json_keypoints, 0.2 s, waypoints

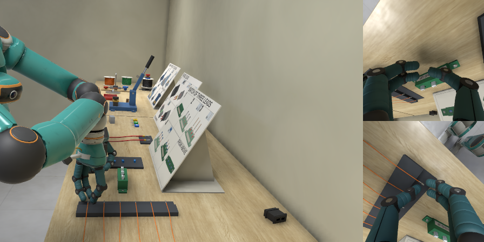R 389 -143 25, 1 0 -100, -65 76 0, 9, tips 0 -13 145, 12 13 147, -12 13 146. L 419 9 31, 23 -18 -96, 63 77 0, 15, tips 0 17 130, 12 -15 130, -12 -15 131. Base. Camera 421 -1020 435, 21 95 -22, 98 -19 9
{"right": {"points": [388.2, -142.9, 144.7, 398.9, -153.7, 24.7, 380.0, -131.5, 24.6], "thumb": [0.0, -13.1, 145.4], "index": [11.5, 12.8, 146.5], "middle": [-11.5, 13.4, 146.0]}, "left": {"points": [391.7, 30.3, 145.6, 429.9, 21.9, 30.8, 408.0, -4.8, 30.7], "thumb": [0.0, 16.7, 129.9], "index": [11.5, -15.3, 130.4], "middle": [-11.5, -14.7, 130.8]}, "base": [0.0, 0.0, 0.000]}

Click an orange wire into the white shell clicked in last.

{"right": {"points": [388.1, -142.9, 139.7, 399.6, -154.5, 19.8, 379.3, -130.6, 19.6], "thumb": [0.0, -15.0, 145.3], "index": [11.5, 14.3, 146.5], "middle": [-11.5, 13.8, 146.3]}, "left": {"points": [391.8, 30.5, 145.5, 429.9, 22.1, 30.8, 408.2, -4.6, 30.7], "index": [11.5, -15.4, 130.4], "middle": [-11.5, -14.9, 130.9]}, "base": [0.0, 0.1, 0.000]}
